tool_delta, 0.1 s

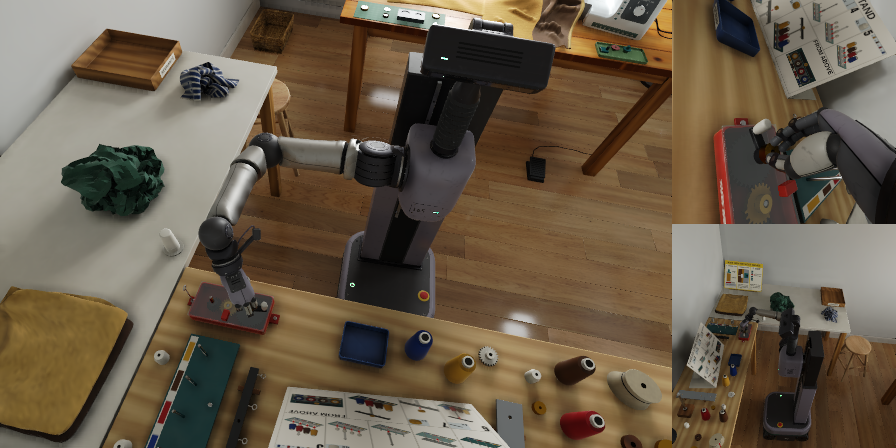R -155 884 352, 0 100 -1, 46 -1 -89, 9, tips 13 29 104, 20 49 105, 5 53 105, -8 35 48. Base. Camera 1728, 5 83 55, 100 -6 0

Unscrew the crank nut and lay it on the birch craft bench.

R499500500500500500491t502514495i498493498m500492496r500500500 B500500500
